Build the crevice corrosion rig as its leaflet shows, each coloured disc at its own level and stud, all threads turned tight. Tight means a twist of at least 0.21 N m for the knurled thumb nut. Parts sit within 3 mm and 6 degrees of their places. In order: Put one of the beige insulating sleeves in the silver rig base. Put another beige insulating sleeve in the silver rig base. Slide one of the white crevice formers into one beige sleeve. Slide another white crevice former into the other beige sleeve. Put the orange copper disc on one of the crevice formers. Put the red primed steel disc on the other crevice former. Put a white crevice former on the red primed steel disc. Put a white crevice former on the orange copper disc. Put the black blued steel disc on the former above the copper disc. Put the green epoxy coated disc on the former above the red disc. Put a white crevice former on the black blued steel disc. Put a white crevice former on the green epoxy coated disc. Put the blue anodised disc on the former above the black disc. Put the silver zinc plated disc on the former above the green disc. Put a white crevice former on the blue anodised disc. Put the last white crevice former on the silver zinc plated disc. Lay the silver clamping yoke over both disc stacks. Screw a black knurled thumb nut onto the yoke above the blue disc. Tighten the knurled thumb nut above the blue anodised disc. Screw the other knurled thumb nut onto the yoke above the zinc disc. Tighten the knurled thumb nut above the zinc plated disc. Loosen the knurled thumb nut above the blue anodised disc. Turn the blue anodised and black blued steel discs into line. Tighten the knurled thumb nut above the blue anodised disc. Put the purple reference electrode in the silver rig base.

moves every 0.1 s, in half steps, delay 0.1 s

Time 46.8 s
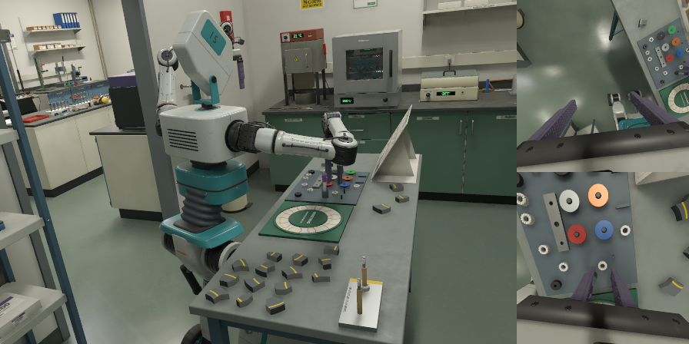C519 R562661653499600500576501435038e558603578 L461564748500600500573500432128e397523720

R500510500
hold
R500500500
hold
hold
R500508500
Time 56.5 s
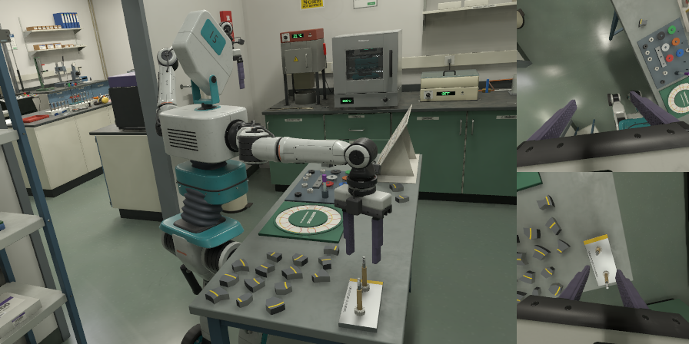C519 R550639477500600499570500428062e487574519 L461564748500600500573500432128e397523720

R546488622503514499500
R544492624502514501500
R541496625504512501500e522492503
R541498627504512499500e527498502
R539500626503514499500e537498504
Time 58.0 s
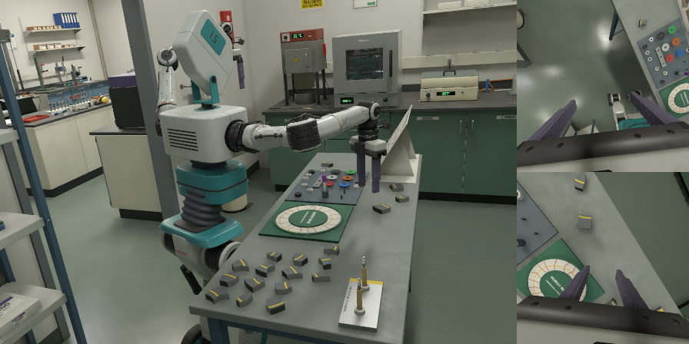C519 R580639584499600499538500407062e529576533 L461564748500600500573500432128e397523720

R518514626503514499500
R515514627500512500500
R511516628500512500500
R510516630501514498500
R509518627501514498500
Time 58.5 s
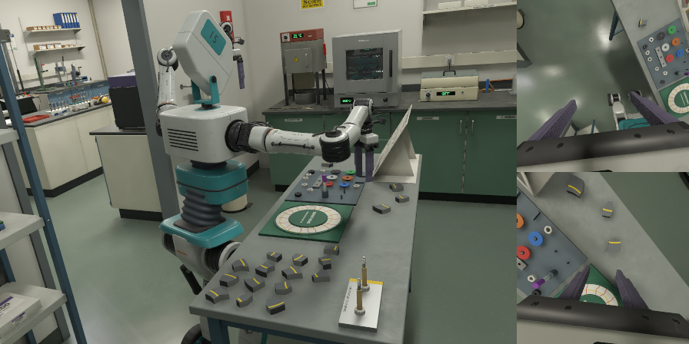C519 R584643620499600500526500403062e552594558 L461564748500600500573500432128e397523720

R506520628503512499500
R504522630503512499500
R503524627501512498500e523510611
R501524626501512498500
R501526626501512498500
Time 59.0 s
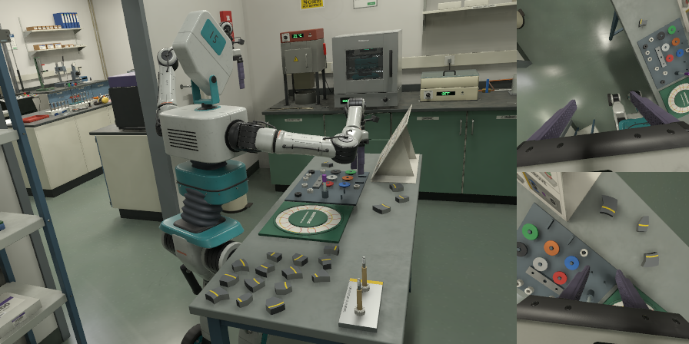C519 R585648655499600499513500401062e560601591 L461564748500600500573500432128e397523720

R498532623503512499500
R497536619503512499500
R496538602503508499500
R497538581501504498500
R500534552
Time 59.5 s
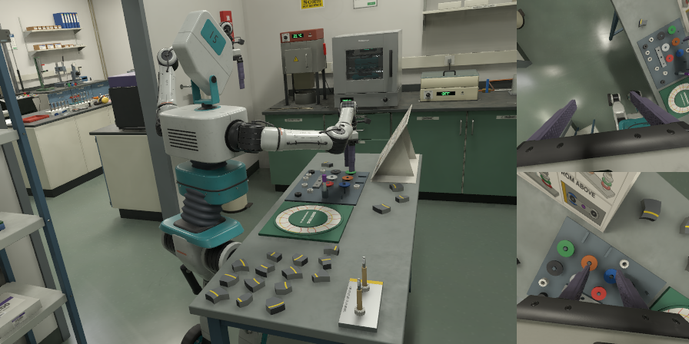C519 R584658686499600499503499400062e556602620 L461564749500600500573500432128e397523720

R501530530
R503520511
R501510503503500499500
hold
hold
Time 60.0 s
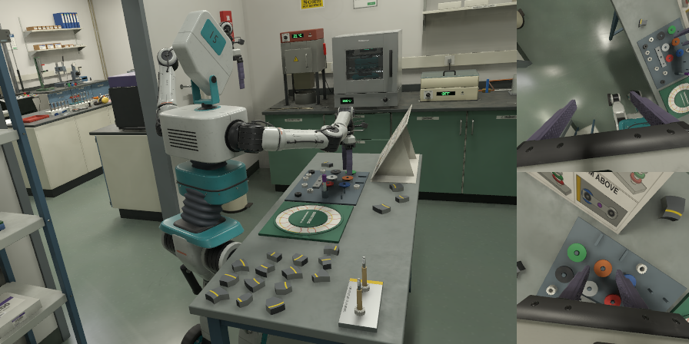C519 R584663692500600500503500400062e554603624 L461564748500600500573500432128e397523720

hold
R502514501
R502530501
R500538500
R500538500500500500482
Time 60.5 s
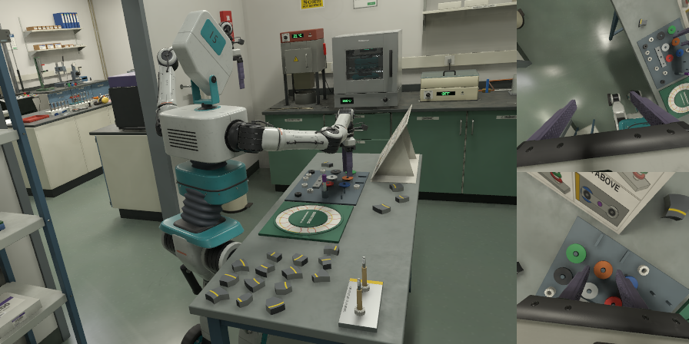C519 R584666692500600500503500400062e554605624 L461564748500600500573500432128e397523720

R500526500
R500512500
hold
hold
hold
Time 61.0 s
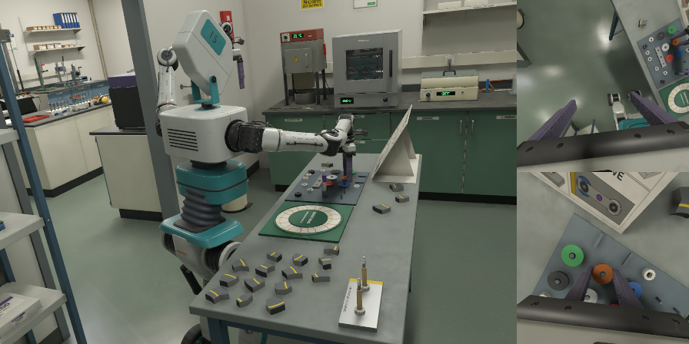C519 R584672692500600500503500400049e553607624 L461564748500600500573500432128e397523720

R500502500500500500492
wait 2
R500488500
R501470498
R501448498
R501434490
R503436459
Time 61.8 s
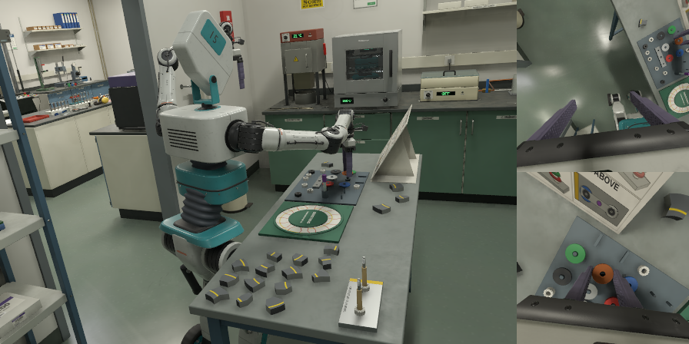C519 R584662691500600500503500400049e555603622 L461564748500600500573500432128e397523720

R503446425
R503458394
R502464377
R502470370
R499476369
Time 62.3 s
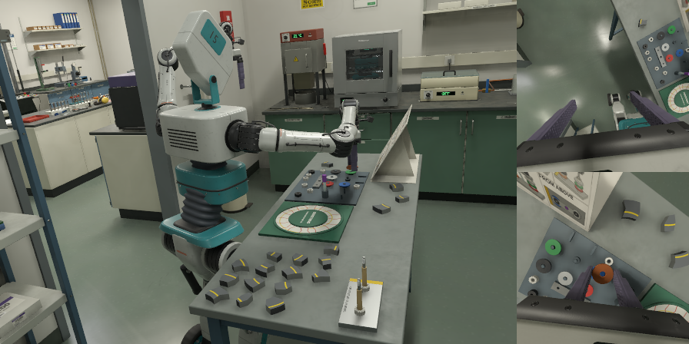C519 R585651667501600501503501400049e560602601 L461564748500600500573500432128e397523720

R497480368
R497480368
R495482368
R490484369
R488486368
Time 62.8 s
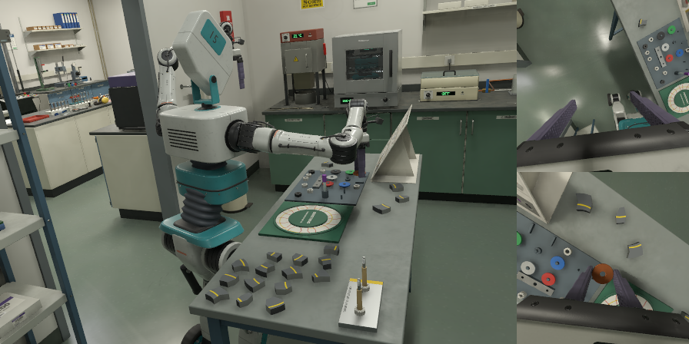C519 R584645627501600501503501400049e553594560 L461564748500600500573500432128e397523720

R488488368
R488488370
R486488369
R481490370e408440426
R481490370e407452438
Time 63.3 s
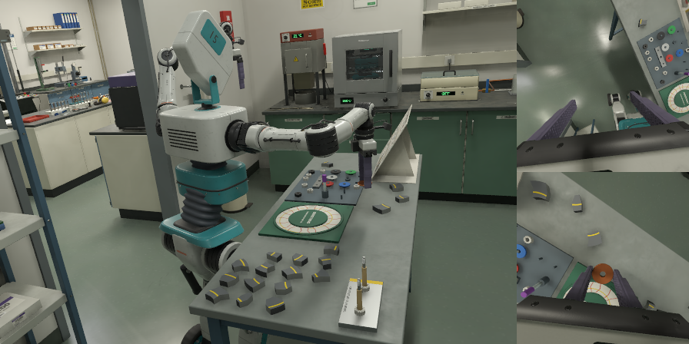C519 R580642591500600501503501400049e530577534 L461564748500600500573500432128e397523720

R479490371e409460451
R477492370e408466459
R475494372e412478467
R475494372
R473494371
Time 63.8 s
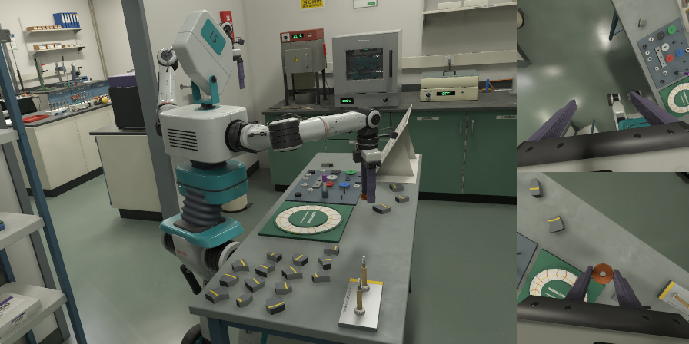C519 R574640559500600501503501400049e509570524 L461564748500600500573500432128e397523720

R470496372
R468498374e440502489
R468498374e448508491
R464500372e456506494
R463502374e463506496
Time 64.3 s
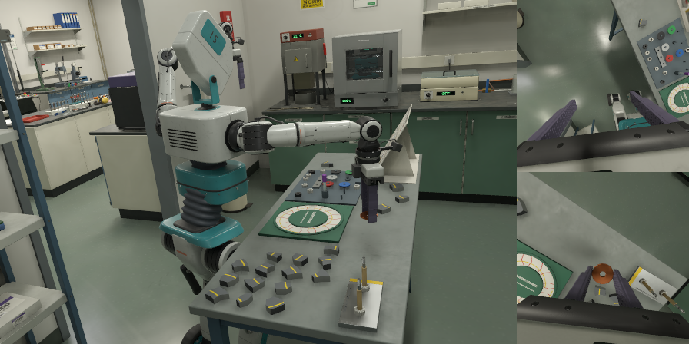C519 R564639519500600501503501400049e488569520 L461564748500600500573500432128e397523720

R462504378e472510497
R461508382e480512498
R465512396e492510498
R471514415e499514497
R479516441
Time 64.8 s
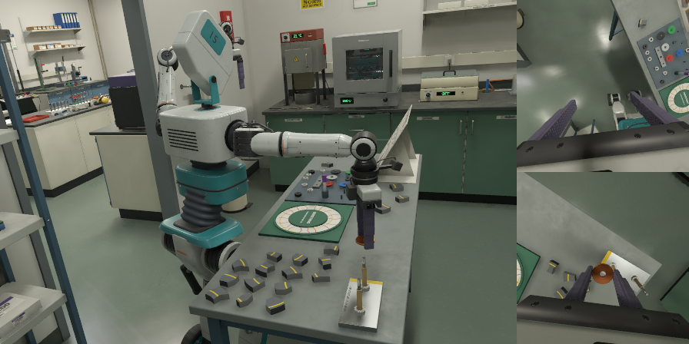C519 R554642492500600502502502400049e484572519 L461564748500600500573500432128e397523720

R487516462
R495510482
R499504496
hold
hold
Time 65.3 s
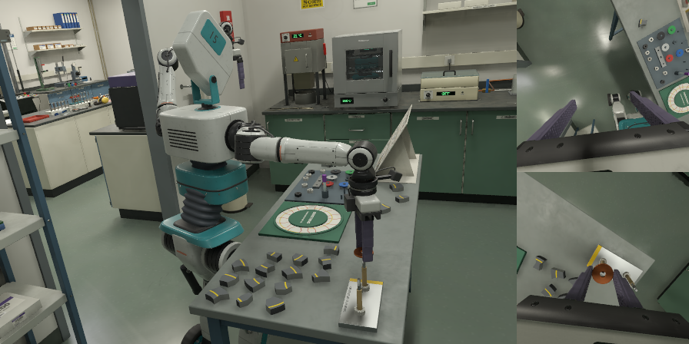C519 R551645485500600501503501400049e485575519 L461564748500600500573500432128e397523720

R502500501
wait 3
R500510500
R500522500498500499500
R500534500
R500542500
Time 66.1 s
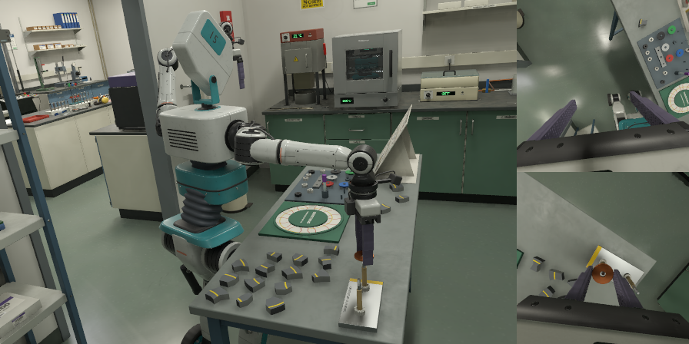C519 R552649485500600500503500400049e484576518 L461564748500600500573500432128e397523720

R500558500
R500570500
R502566501e508534496
R500554500e505528497
R499534502500500500500e503518499
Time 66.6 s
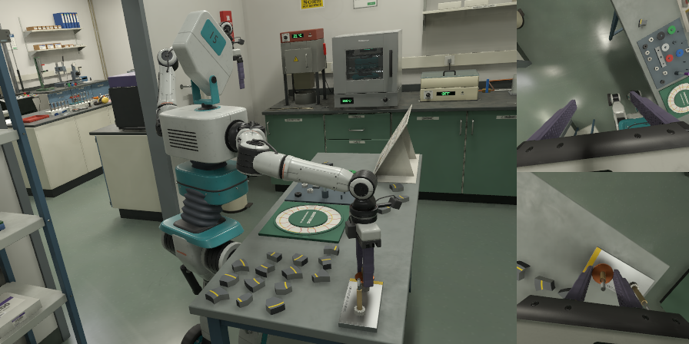C519 R552666485500600500503500400049e486584517 L461564748500600500573500432128e397523720

R500516500
hold
hold
hold
R500500500500500500513
hold
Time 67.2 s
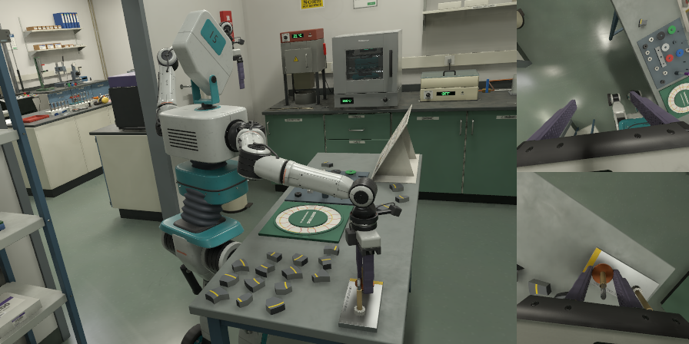C519 R552669485500600500503500400049e486585517 L461564748500600500573500432128e397523720

R500498500
hold
hold
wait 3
R500486500
R500466500
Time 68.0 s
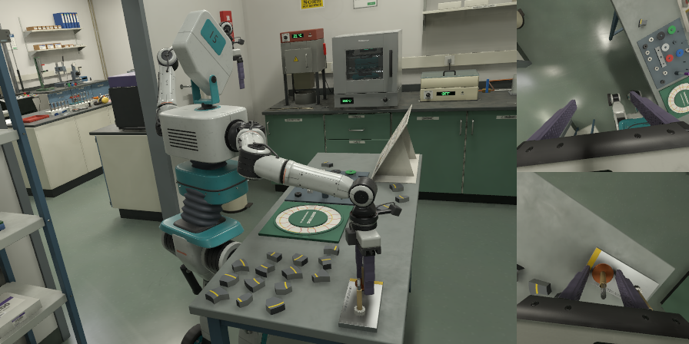C519 R552668485500600500503500400062e486584517 L461564748500600500573500432128e397523720

R499438502
R499416502
R502408507e494464504
R508414520
R522430554502502501500
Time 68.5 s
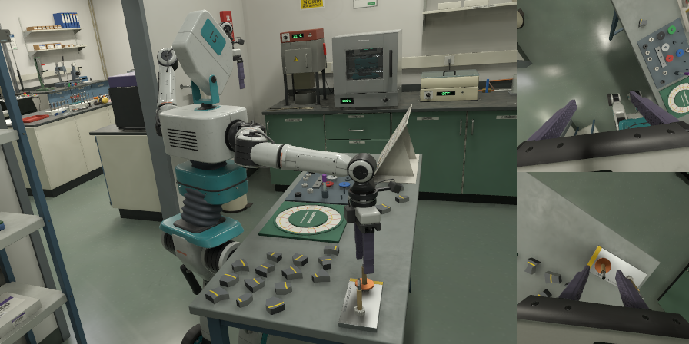C519 R552650485500600500503500400062e484577518 L461564748500600500573500432128e397523720

R536446590
R541464612500502500500
R541478621500502500500e518484504
R539490624502502501500e528492503
R539496626502502501500e536490505
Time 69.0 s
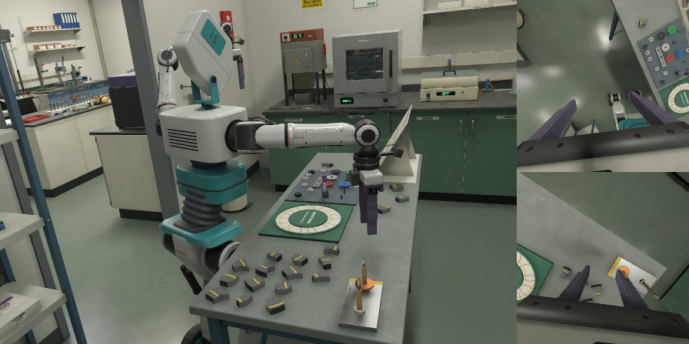C519 R562636513500600499501499400062e488568520 L461564748500600500573500432128e397523720

R534500629502502501500e542494505
R529502629e548498507
R527506629503502499500e554500509
R525508630e561500514
R520508631502502501500e568506516
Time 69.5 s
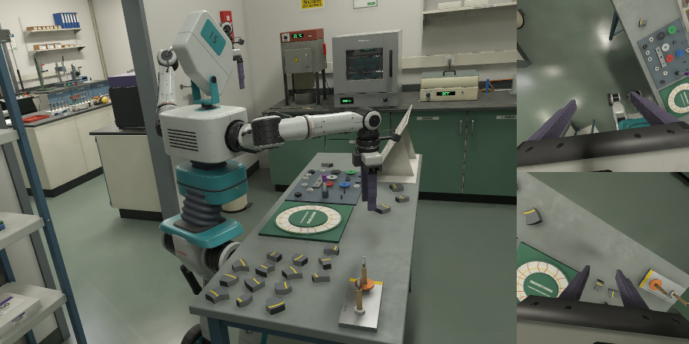C519 R571637548500600499499499400062e503566523 L461564748500600500573500432128e397523720

R514512631502502501500e575516520
R512514630e580522526
R508514629503502499500
R504516630
R501516631500502500500
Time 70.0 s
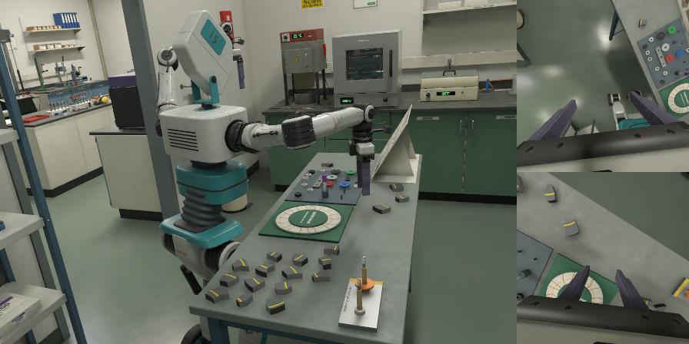C519 R574640581500600500497500400062e521571529 L461564748500600500573500432128e397523720

R500518630500502500500
R495520631503502499500
R489522629503502499500
R486522628502502501500
R483522629502502501500e560570612
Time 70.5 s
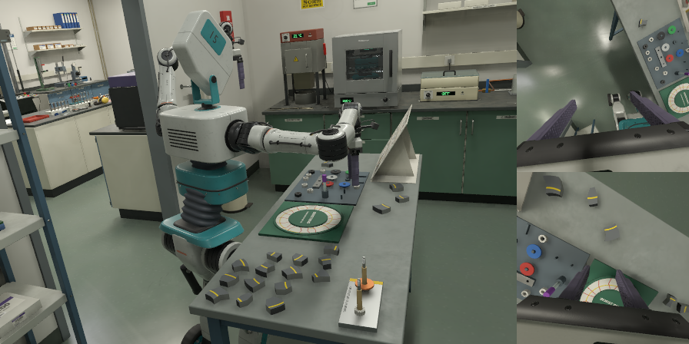C519 R573645617500600500495500400062e546589548 L461564748500600500573500432128e397523720

R481524630501502498500e548554617
R477526627501502498500
R472530625502502501500e525532617
R470532623e516516611
R470532618503502499500
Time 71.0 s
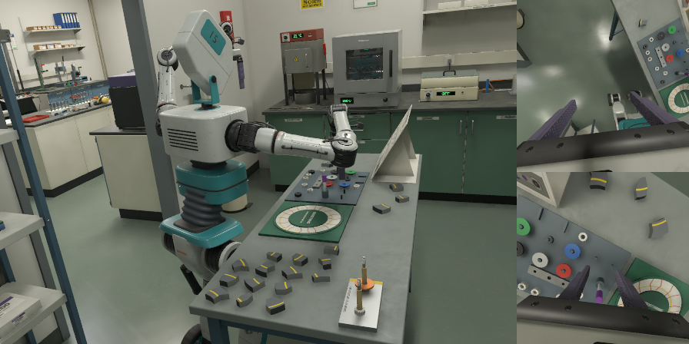C519 R568652653499600499493499400062e559604581 L461564748500600500573500432128e397523720

R470532604
R475532584
R481530559
R488526536
R494518517
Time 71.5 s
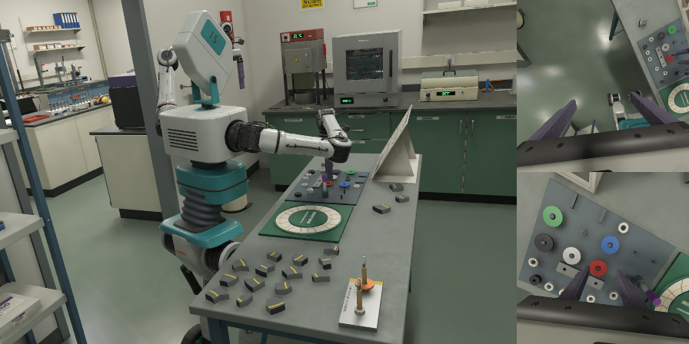C519 R560661679500600500492500400062e558609606 L461564748500600500573500432128e397523720

hold
R500502500
hold
hold
R499514502
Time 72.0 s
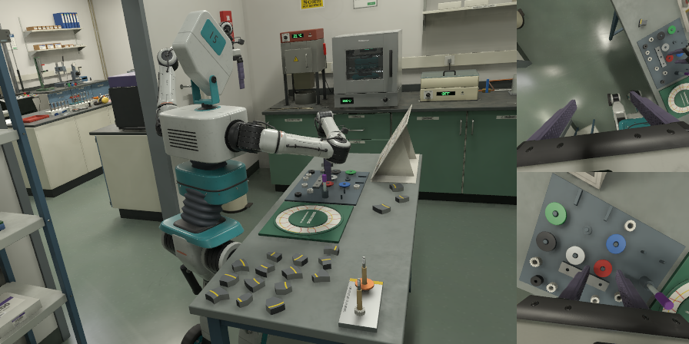C519 R560663681500600500492500400062e558609607 L461564748500600500573500432128e397523720

R501530503
R500538500498500499500
R500538500498500499481
R500526500
R500512500
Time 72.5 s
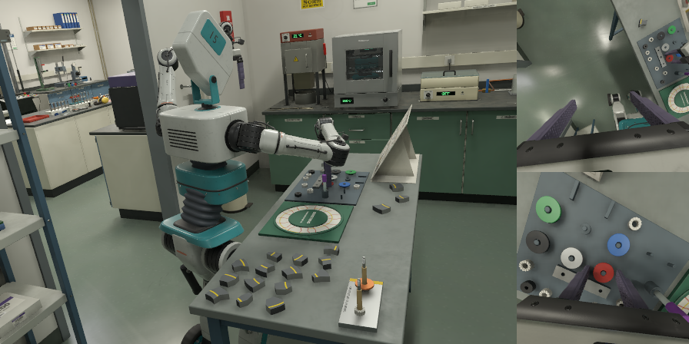C519 R560671681500600499492499400062e557612607 L461564748500600500573500432128e397523720

hold
R500500500
hold
hold
R500500500500500500492
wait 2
R500486500
R500468500
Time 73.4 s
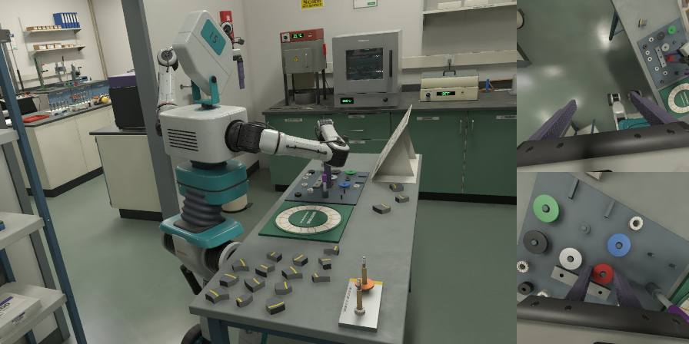C519 R560672681500600499492499400049e557613607 L461564748500600500573500432128e397523720

R501448498502500501500
R504438489
R513440460
R524450428e516460432
R528458400e513458403
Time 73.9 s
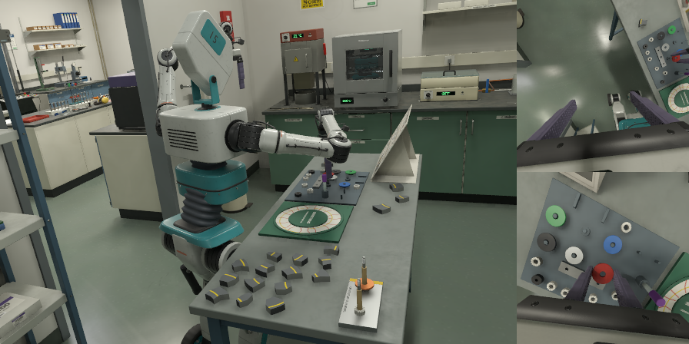C519 R562657675500600501492501400049e560605598 L461564749500600500573500432128e397523720

R530466382e502466391
R528472375
R526476374497500501500
R525480371
R523482371
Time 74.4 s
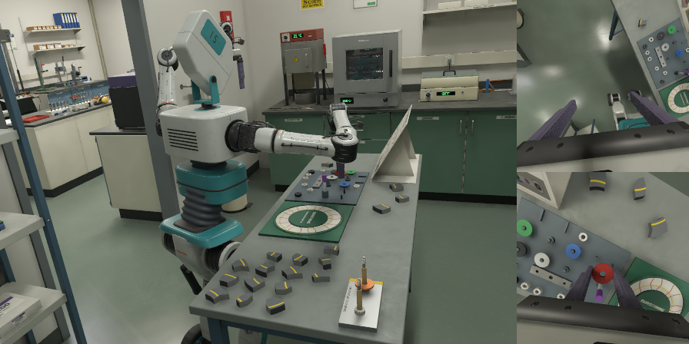C519 R569649642500600501492501400049e555596566 L461564748500600500573500432128e397523720

R519482371
R515484370
R513486370
R509486370
R505486369
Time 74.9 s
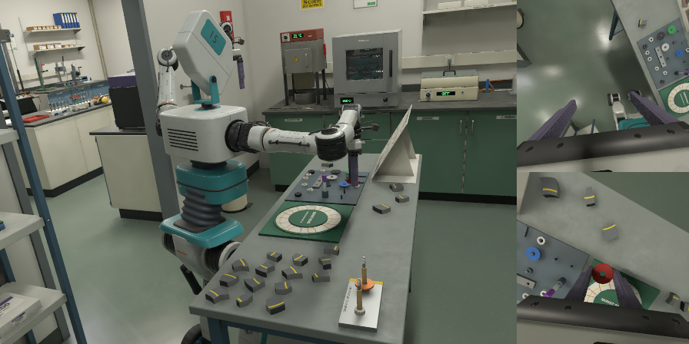C519 R574645606500600501492501400049e536581537 L461564748500600500573500432128e397523720

R503488368
R500490370
R496490370e412472459
R492490371e418484467
R488492370e424486475
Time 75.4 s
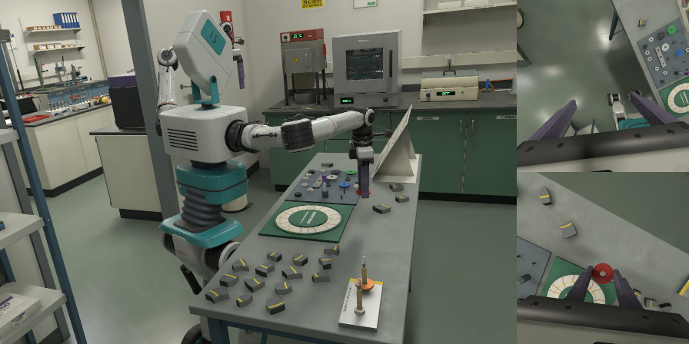C519 R574642570500600501492501400049e510571524 L461564748500600500573500432128e397523720

R484492369e430490481
R481492370e436504483
R479494371e444510486
R476496372e451506490
R470498372e456502494
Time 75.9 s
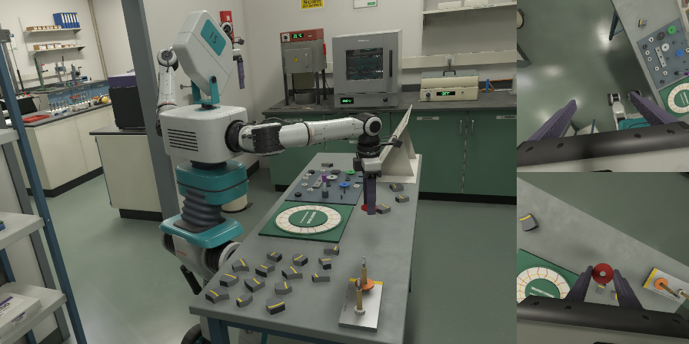C519 R569640537500600501492501400049e496571520 L461564748500600500573500432128e397523720

R468498374e463502496
R465498375e472506497
R463498374e480508498
R459500375e486510498
R456504378e496506499
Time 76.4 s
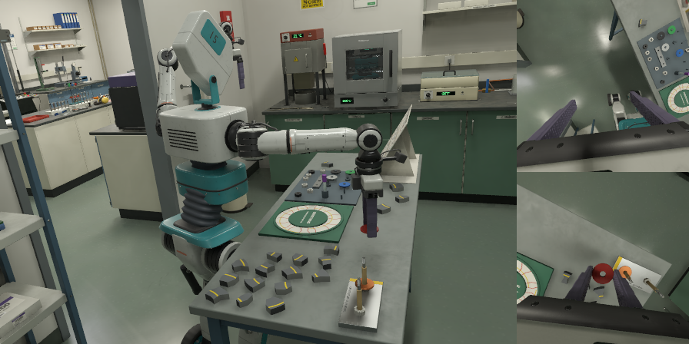C519 R560640502500600501492501400049e486573519 L461564748500600500573500432128e397523720

R455506380e506504500
R456506385
R460510398
R464514417
R475516441
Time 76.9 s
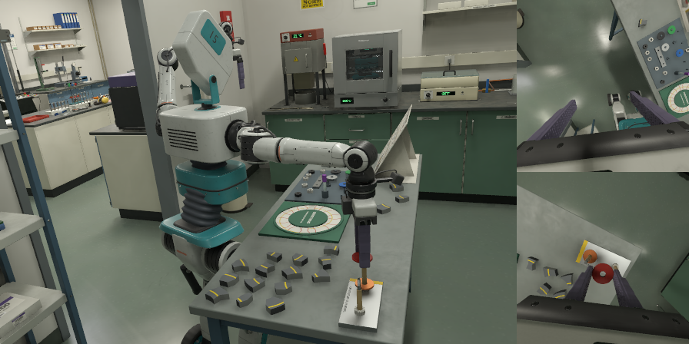C519 R547642470500600502492502400049e489576518 L461564748500600500573500432128e397523720

R486516464
R495510482
R500504494
hold
hold
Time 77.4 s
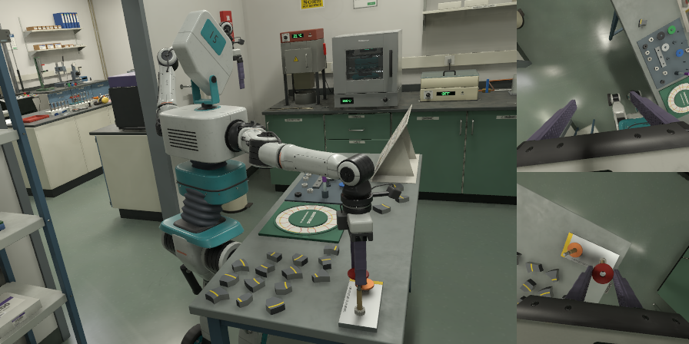C519 R542645461500600500492500400049e494579519 L461564748500600500573500432128e397523720

hold
hold
R499510502
R501522503
R502534501
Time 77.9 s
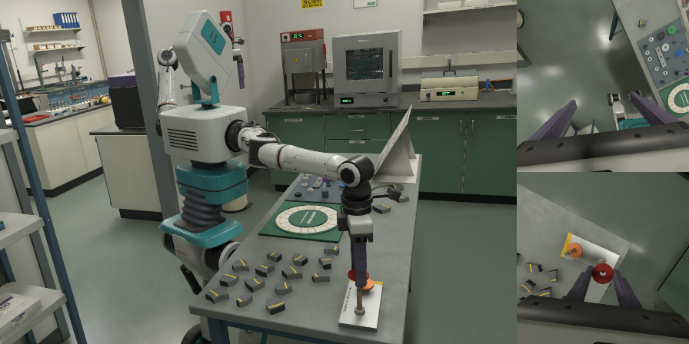C519 R542647461500600500492500400049e494580518 L461564748500600500573500432128e397523720

R502544501
R500558500
R500570500
R499566502
R500554500
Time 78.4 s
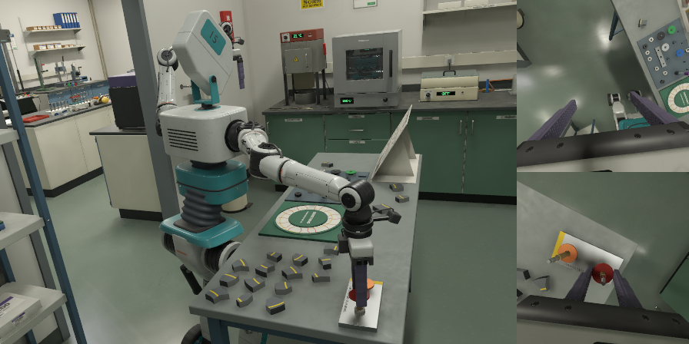C519 R542664461500600500492500400049e494588518 L461564748500600500573500432128e397523720

R502534501
R500518500
hold
hold
hold
R500500500499500502513
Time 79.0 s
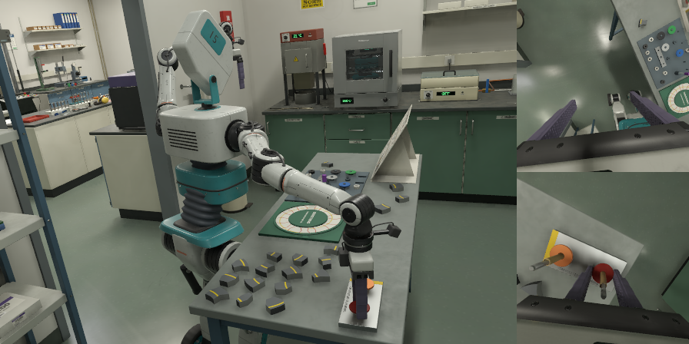C519 R543669461500600500492500400049e495591518 L461564748500600500573500432128e397523720

hold
hold
R500498500
hold
hold
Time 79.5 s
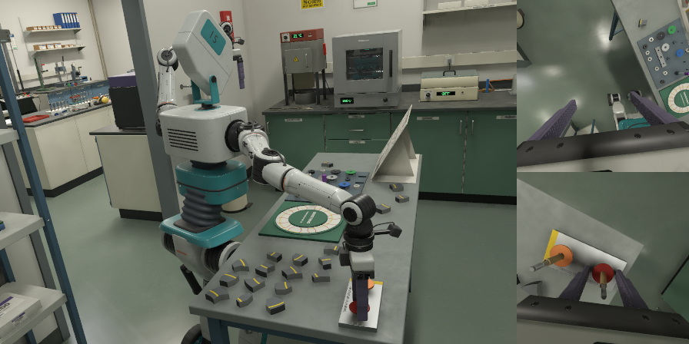C519 R543669461499600500492500400062e495590518 L461564748500600500573500432128e397523720

hold
R500488500
R500470500501500498500
R500442500
R499416502500500500476
R504400508e492452504
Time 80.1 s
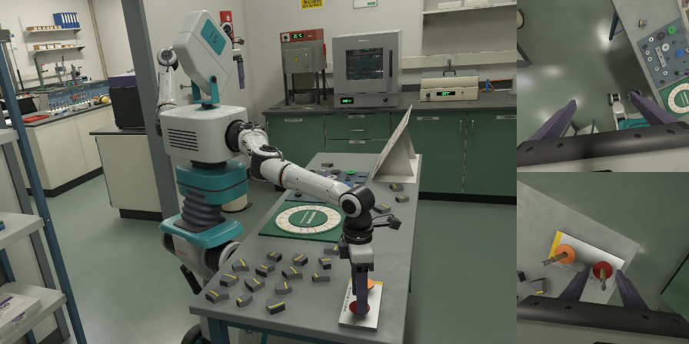C519 R543659461500600500492500400062e493583518 L461564748500600500573500432128e397523720

R509396518e490454505
R522406547e479448506
R535424581e473448506
R540444602e470460507
R542458610
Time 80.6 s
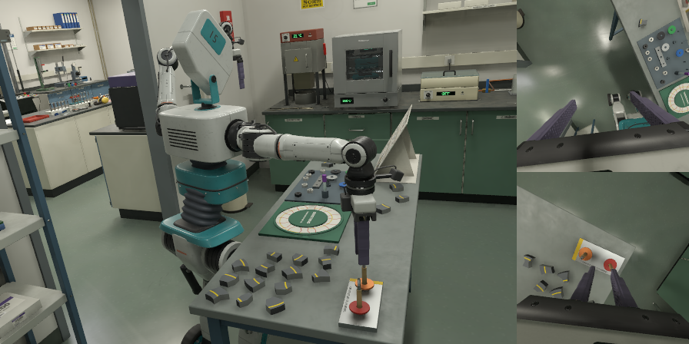C519 R547636471500600499492499400038e489572519 L461564748500600500573500432128e397523720

R542470617
R541478621503500499500
R536484623
R533490624e510490503
R531494626e516494503
